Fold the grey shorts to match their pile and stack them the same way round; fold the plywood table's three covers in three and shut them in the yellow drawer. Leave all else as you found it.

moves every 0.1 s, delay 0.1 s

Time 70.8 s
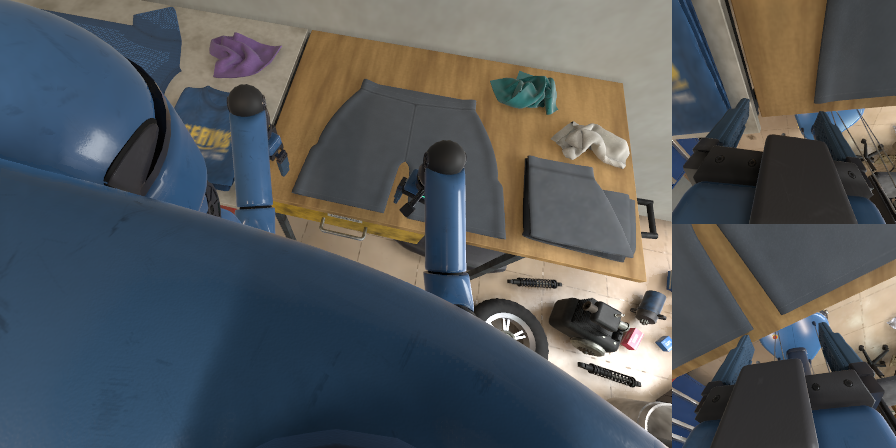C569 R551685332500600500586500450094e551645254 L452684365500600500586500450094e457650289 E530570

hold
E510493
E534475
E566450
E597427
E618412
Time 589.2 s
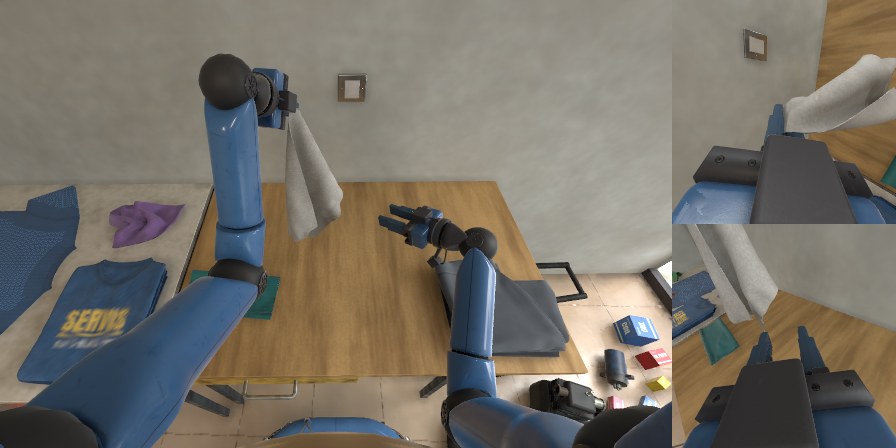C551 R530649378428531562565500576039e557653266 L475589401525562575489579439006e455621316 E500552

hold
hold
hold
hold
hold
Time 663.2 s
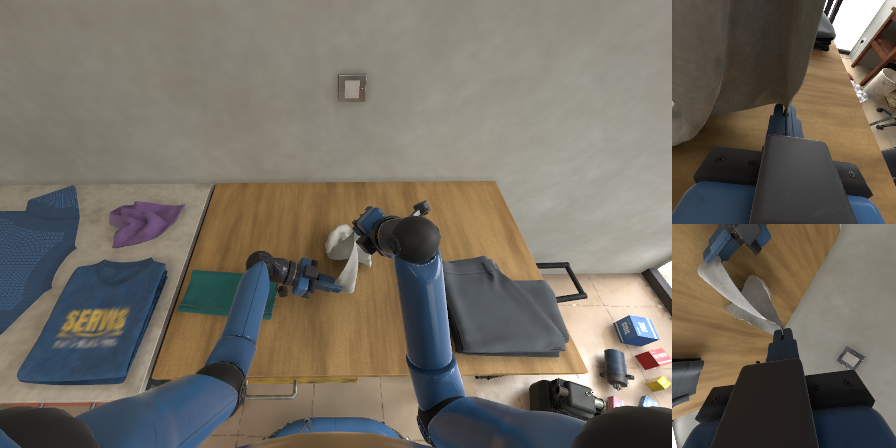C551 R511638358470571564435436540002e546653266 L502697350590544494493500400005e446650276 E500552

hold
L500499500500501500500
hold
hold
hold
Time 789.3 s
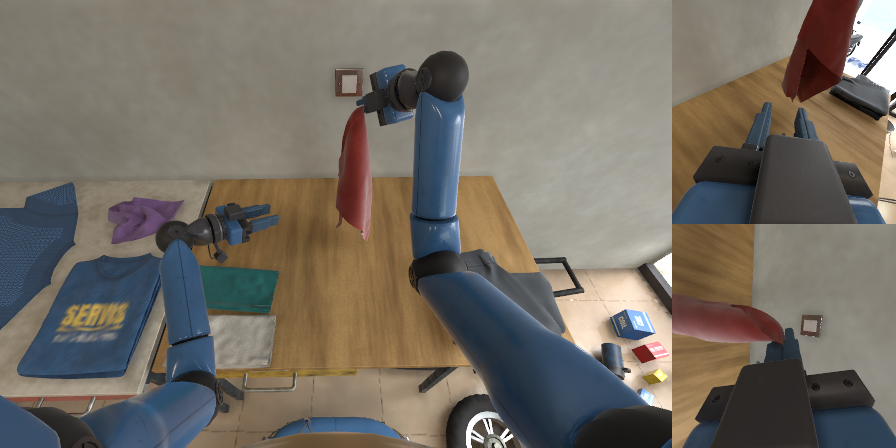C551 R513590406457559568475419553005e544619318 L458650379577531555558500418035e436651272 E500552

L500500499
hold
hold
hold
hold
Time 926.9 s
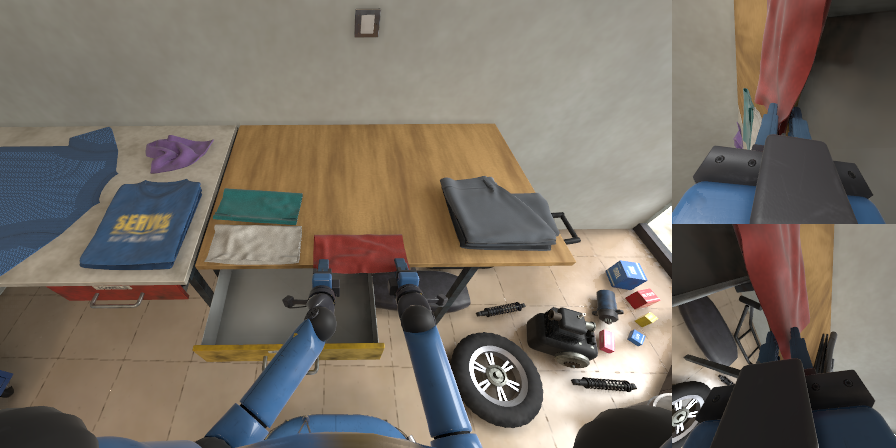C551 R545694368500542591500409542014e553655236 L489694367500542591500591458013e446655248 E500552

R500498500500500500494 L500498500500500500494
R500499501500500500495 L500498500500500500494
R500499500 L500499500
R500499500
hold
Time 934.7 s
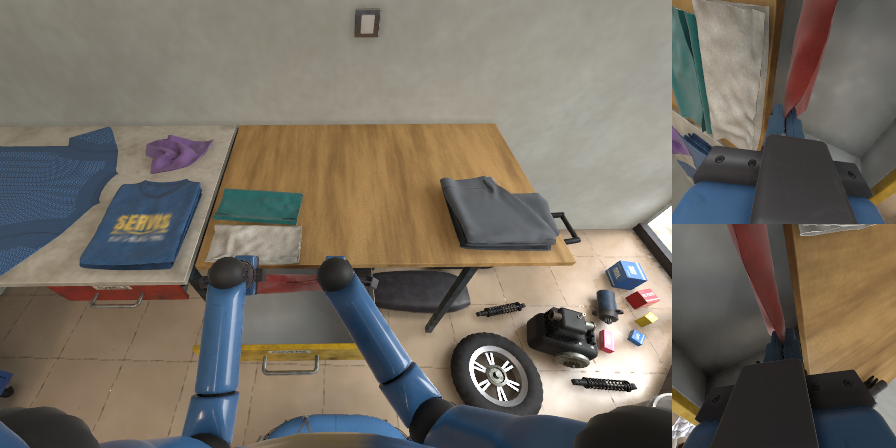C551 R498691356500588547500453588007e542653262 L443691356500588547500547412006e445655250 E500552

hold
hold
hold
hold
hold
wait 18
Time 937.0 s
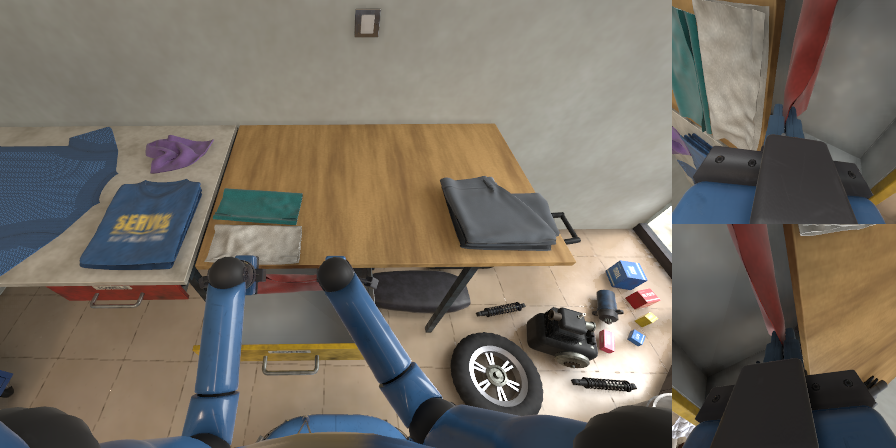C551 R498691356500588547500453588007e542653262 L443691356500588547500547412006e445655250 E500552

hold
hold
hold
hold
hold
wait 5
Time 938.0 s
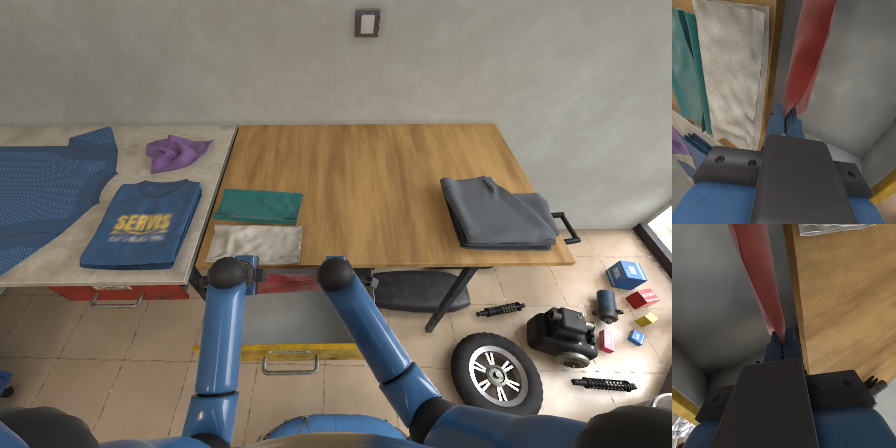C551 R498691356500588547500453588007e542653262 L443691356500588547500547412006e445655250 E500552

hold
R500501502 L500502501
R500504503 L500504502
R500507505 L500507504
R500509507 L500510506
R500511508 L500511507
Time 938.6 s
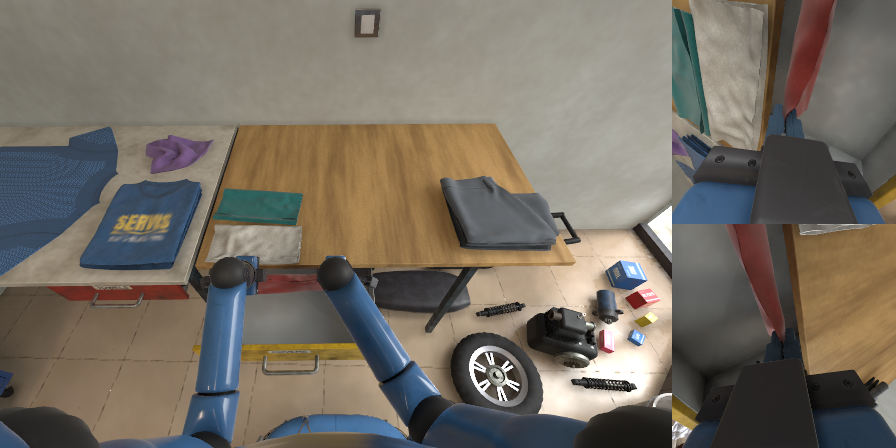C551 R498692357500588547500453588007e541653263 L443693357500588547500547412006e444655251 E500552

R500512507 L500511506
R500511505 L500511504
R500511503 L500511502
R500509500 L500509500
R500508498 L500508498
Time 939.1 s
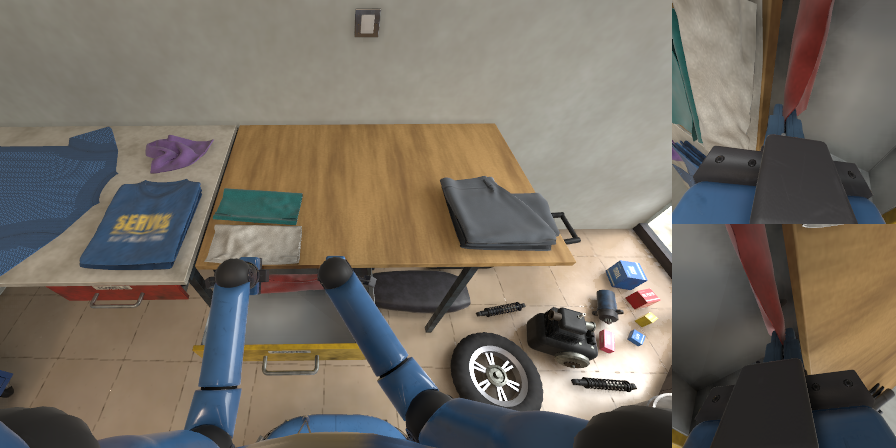C551 R498699360500588547500453588007e540652265 L443699359500588547500547412006e444655252 E500552

R500508496499500499500 L500508495499500500500
R500508494 L500508494
R500507493499500500500 L500507493499500500500
R500507492498500500500 L500507492499500500500
R500507492498500500500 L500507492498500500500
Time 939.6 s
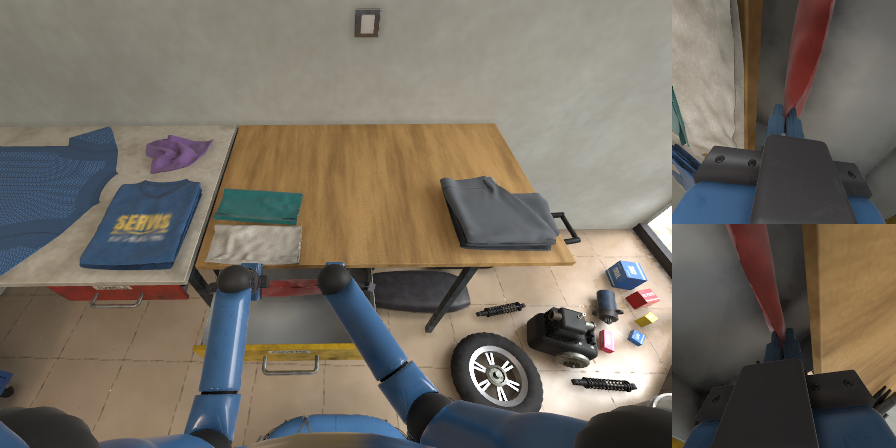C551 R498704358500589546500454589007e541653264 L443704357500589546500546411006e445655250 E500552

R500507491498500500500 L500507492
R500507492498500500500 L500507492498500500500
R500507492498500500500 L500507492498500500500
R500508492497500500500 L500507492497500500500
R500508491496500500500 L500507492496500500500
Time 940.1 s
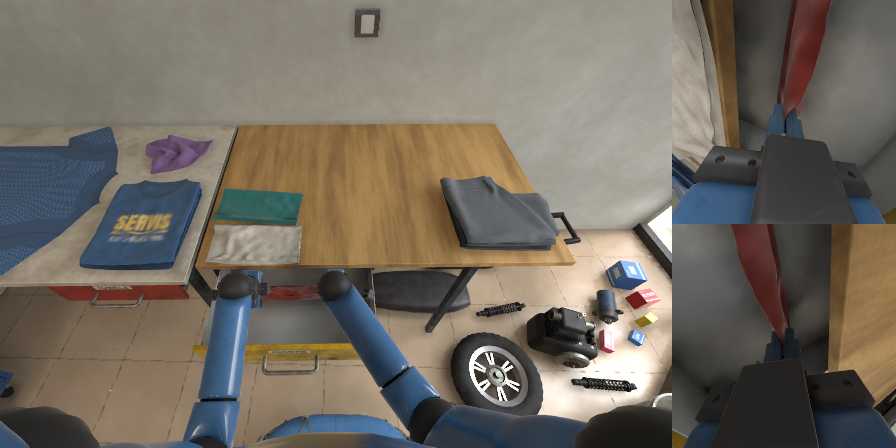C551 R498708354500590543500457590007e542653262 L443708353500590543500543410006e445655248 E500552

R500507491496500501500 L500507492496500500500
R500506491496500500500 L500507491496500500500
R500506492496500500500 L500507491496500500500
R500506492496500500500 L500507491497500500500
R501506491496500500500 L500506491496500500500
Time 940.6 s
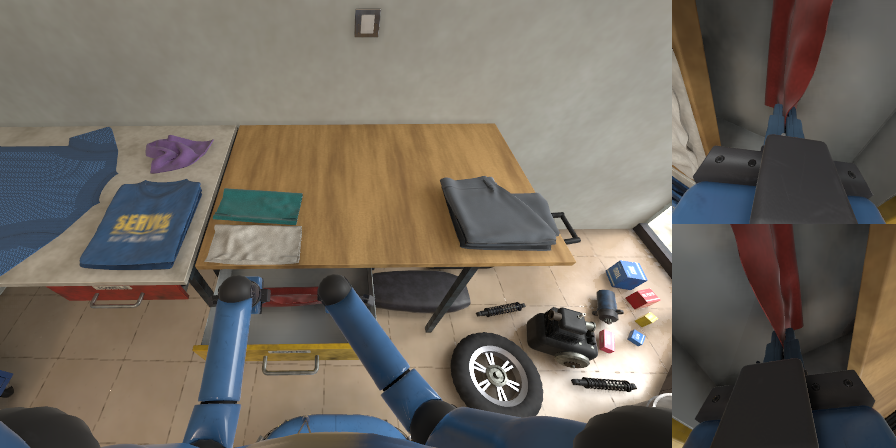C551 R498712348500594535500465594007e542653261 L443712347500594535500535406006e445655247 E500552

R500506490496500500500 L500506491496500500500
R500507490495500500500 L500506491496500500500
R500507490495500500500 L500506490495500500500
R500506491495500500500 L500506490495500500500
R500506491495500500500 L500506491496500500500
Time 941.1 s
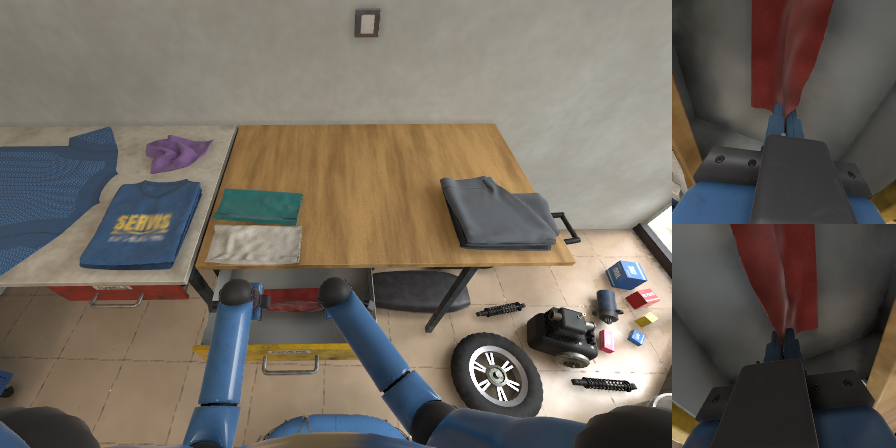C551 R498716344500596528500472596007e542653261 L443716343500596528500528404006e445655246 E500552

R500505492496500500500 L500506491496500500500
R500504493497500500500 L500505492496500500500
R500503494497500500500 L500503495
R500502496 L500501497499500500500
L500500499499500500500
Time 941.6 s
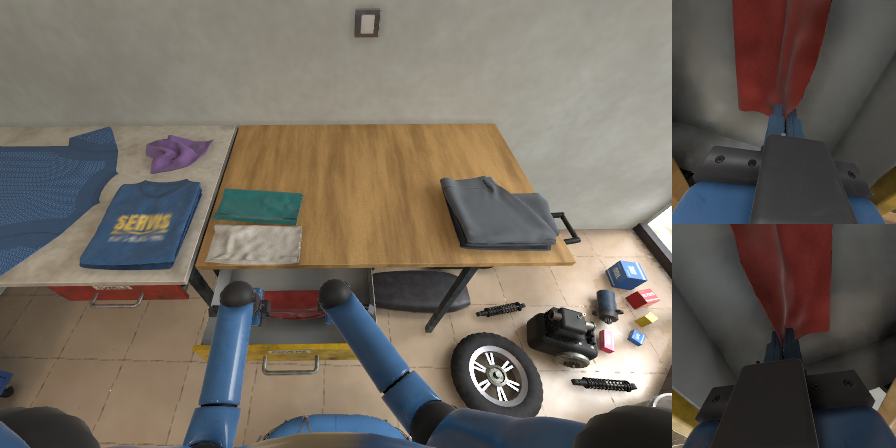C551 R498718339500598521500479598007e542653261 L443719338500598522500522402006e445655246 E500552

L500500500
hold
hold
hold
hold
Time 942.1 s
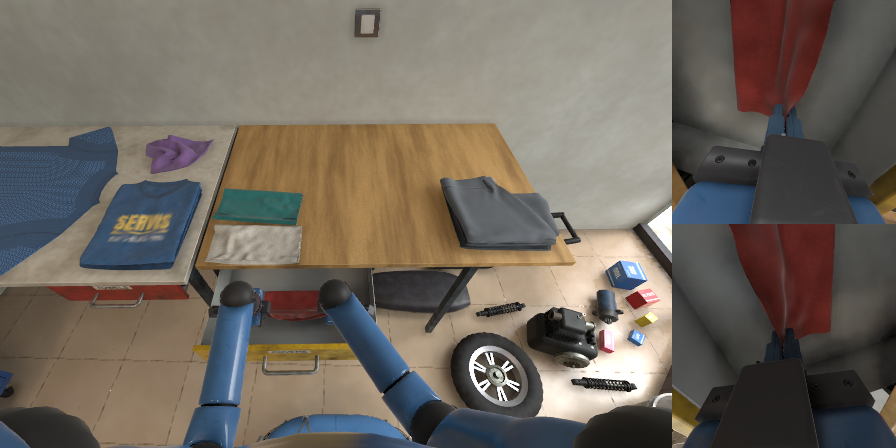C551 R498719339500598521500479598007e542653261 L443719338500598521500521402006e445655246 E500552

hold
hold
hold
hold
hold
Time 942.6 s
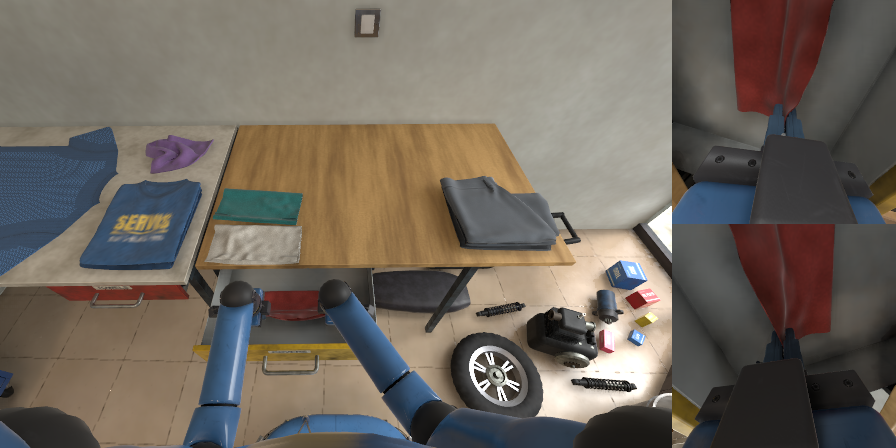C551 R498719339500598521500479598007e542653261 L443719338500598521500521402006e445655246 E500552

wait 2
R500501498499500500500 L500501499499500500500
R500503497498500500500 L500502497498500500500
R500504496496500500500 L500504496496500500500
R500505495495500500500 L500505495495500500500
R500505494494500500500 L500506494495500500500
